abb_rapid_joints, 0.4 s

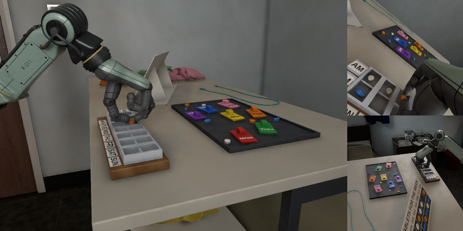R joints 33 -2 126 23 -93 -33, 474 -141 36, 0 0 -100, 99 13 0, 2, tips 22 40 129, 24 68 132, 8 54 76, -14 52 68. Torso joints 623. Base. Camera 448 -745 230, 20 94 -29, 98 -22 -3
MoveAbsJ [32.7,-2.5,125.9,22.8,-93.2,-32.5], vmax, fine, tool0;
g_MoveTo 2.1;
Set_thumb [22.2,39.7,128.9];
Set_index [24.3,68.3,131.5];
Set_middle [7.9,53.7,75.9];
Set_ring [-14.2,51.9,67.7];
Set_torso [622.7];
Set_base [0.0,0.0,0.0];

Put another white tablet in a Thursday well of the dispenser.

MoveAbsJ [31.3,-1.1,127.0,22.1,-95.0,-30.5], vmax, fine, tool0;
g_MoveTo 9.8;
Set_thumb [22.1,33.6,129.4];
Set_index [23.3,76.6,130.9];
Set_middle [7.9,52.2,83.4];
Set_ring [-14.2,50.4,73.2];
